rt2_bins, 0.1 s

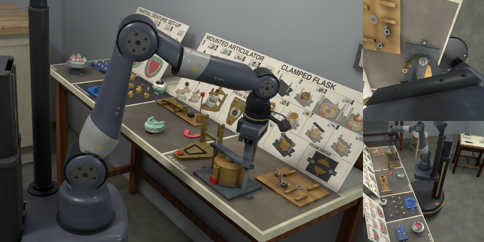R 490 -62 108, -1 0 -100, -64 -77 0, 31. Base. Camera -8 -1063 690, 26 88 -41, 97 -24 10

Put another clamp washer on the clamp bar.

0 129 128 133 128 128 128 182 128 128 128
